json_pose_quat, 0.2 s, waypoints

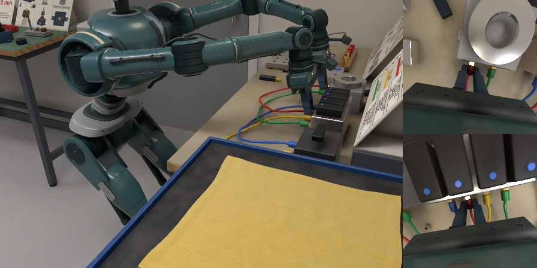R 610 25 51, 23 0 -97, 0 -100 0, 16. L 611 230 52, 23 0 -97, 0 -100 0, 16. Base. Camera 798 -1014 547, -40 78 -48, 90 44 -4
{"right": {"position": [0.610, 0.025, 0.051], "rotation": [0.002, 0.993, 0.000, 0.118], "gripper": 0.016}, "left": {"position": [0.611, 0.230, 0.052], "rotation": [0.001, -0.993, 0.002, -0.115], "gripper": 0.016}, "base": [0.000, 0.000, 0.000]}

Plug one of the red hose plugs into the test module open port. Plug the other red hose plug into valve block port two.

{"right": {"position": [0.621, 0.025, 0.051], "rotation": [0.001, 0.992, -0.001, 0.129], "gripper": 0.000}, "left": {"position": [0.621, 0.231, 0.052], "rotation": [0.000, -0.992, 0.001, -0.126], "gripper": 0.000}}
